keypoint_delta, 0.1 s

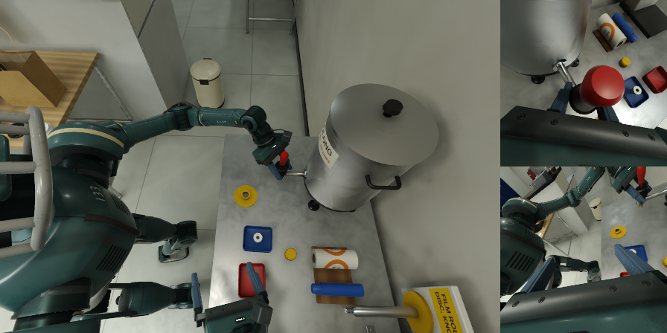R -51 547 39, -33 46 83, 93 30 21, 110. L 118 688 363, 49 74 -45, -68 0 -73, 43. Base. Camera 839, 1 87 48, 100 -1 0

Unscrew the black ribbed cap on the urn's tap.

R501500500 L486499474562499556508500566 B500500500
